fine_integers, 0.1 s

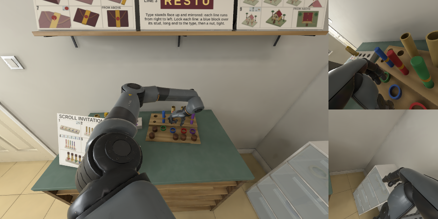R 543 -205 431, 0 0 -100, 100 0 0, 96, tips 17 -13 122, 29 106 123, 6 107 125, -18 107 121. L 515 454 98, -1 1 -100, 44 -90 -1, 49, tips 17 -14 123, 27 -80 124, 6 -80 125, -13 -40 67. Base. Head 52 37. Camera 104 69 637, 49 63 -60, 79 -62 0
54347,-20472,43105,22228,22195,-2,9600,1683,-1271,12193,2906,10596,12350,560,10699,12461,-1797,10679,12108,51534,45365,9789,-30513,-7091,207,4935,1683,-1396,12340,2654,-7969,12449,560,-7993,12466,-1312,-4035,6661,0,0,0,9076,6475

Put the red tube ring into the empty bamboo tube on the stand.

54332,-20494,43076,22232,22202,2,9600,1682,-1267,12195,2905,10593,12351,560,10697,12462,-1797,10676,12109,54953,42221,8542,-30523,-7069,116,4966,1691,-1373,12339,2689,-7983,12452,560,-8032,12463,-1320,-4048,6640,6,1,-3,9071,6474
